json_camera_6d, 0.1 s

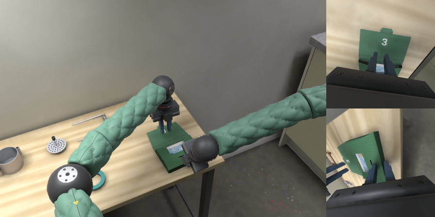R 93 200 1206, -20 34 92, 41 88 -23, 20. L 10 86 1297, 6 79 60, 93 -27 27, 19. Base. Camera 1005, -3 -72 -69
{"right": {"position": [0.093, 0.200, 1.206], "rotation": [0.890, -0.330, 0.314, 0.410, 0.882, -0.235], "gripper": 0.020}, "left": {"position": [0.010, 0.086, 1.297], "rotation": [-0.376, -0.544, 0.751, 0.925, -0.270, 0.267], "gripper": 0.019}, "base": [0.000, 0.000, 0.000]}

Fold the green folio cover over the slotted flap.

{"right": {"position": [0.093, 0.204, 1.210], "rotation": [0.889, -0.330, 0.316, 0.413, 0.876, -0.248], "gripper": 0.020}, "left": {"position": [-0.006, 0.061, 1.324], "rotation": [-0.340, -0.674, 0.655, 0.940, -0.239, 0.242], "gripper": 0.000}, "base": [0.000, 0.000, 0.000]}
